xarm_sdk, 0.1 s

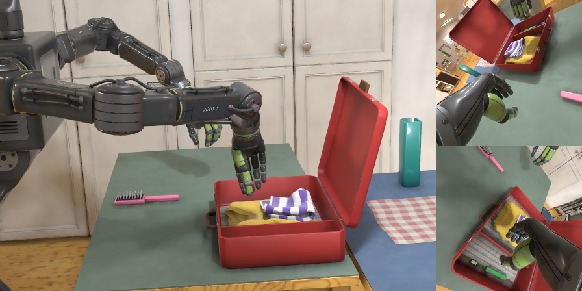R 553 -173 146, 12 -25 -96, -2 97 -25, 42, tips 15 18 125, 21 75 125, 4 75 125, -13 76 121, -28 78 109. L 457 256 145, 8 -1 -100, -75 66 -6, 30, tips 15 -24 124, 21 -69 125, 4 -70 125, -12 -70 122, -28 -72 109. Base. Camera 456 -1635 672, 2 96 -28, 100 -4 -5
right.set_servo_cartesian([553.4, -172.8, 146.3, -165.2, 6.5, -177.1])
right.set_gripper_position(371)
right.move_thumb(14.9, 18.3, 124.6)
right.move_index(21.2, 75.4, 125.2)
right.move_middle(4.2, 74.9, 125.1)
right.move_ring(-12.9, 75.9, 121.1)
right.move_little(-27.8, 77.9, 109.1)
left.set_servo_cartesian([456.8, 255.8, 144.8, -176.5, 2.6, -131.4])
left.set_gripper_position(268)
left.move_thumb(15.1, -24.2, 124.2)
left.move_index(20.9, -69.2, 125.3)
left.move_middle(3.8, -69.6, 125.2)
left.move_ring(-12.4, -69.9, 121.6)
left.move_little(-27.8, -71.7, 109.3)
base.move(0.0, 0.0, 0.0)

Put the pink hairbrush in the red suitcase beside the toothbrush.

right.set_servo_cartesian([530.7, -145.6, 146.2, -166.6, 6.3, -177.8])
right.set_gripper_position(374)
right.move_thumb(15.0, 18.0, 124.7)
right.move_index(21.2, 75.8, 125.1)
right.move_middle(4.2, 75.0, 125.1)
right.move_ring(-12.8, 75.9, 121.1)
right.move_little(-27.7, 78.1, 109.1)
left.set_servo_cartesian([456.7, 256.0, 144.8, -176.5, 2.6, -131.4])
left.set_gripper_position(270)
left.move_thumb(15.1, -24.3, 124.2)
left.move_index(20.8, -69.9, 125.4)
left.move_middle(3.8, -69.9, 125.7)
left.move_ring(-12.0, -69.5, 121.2)
left.move_little(-27.0, -72.1, 108.9)
base.move(-0.2, 0.0, 0.0)
